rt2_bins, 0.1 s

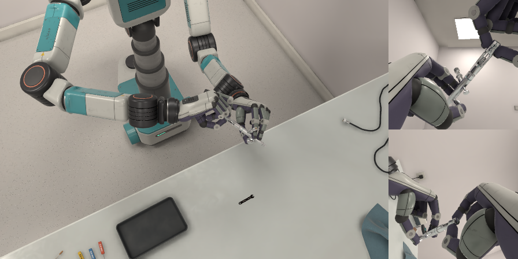R 665 3 1134, 66 53 -54, -16 79 59, 0, tips 18 37 104, 19 58 103, 7 33 70, -8 29 64, -17 31 56. L 710 50 1080, 89 -44 -12, -34 -46 -82, 21, tips 15 -29 122, 23 -65 122, 6 -66 123, -8 -29 64, -17 -31 56. Camera 1019 -266 1928, -42 20 -89, 45 89 -1

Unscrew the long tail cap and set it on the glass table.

0 128 128 128 106 112 146 254 128 128 128 128 128 128 128 128 128 128 128 128 128 128 128 128 128 128 128 128 128 239 128 128 128 128 128 128 128 128 128 128 128 128 128 128 128
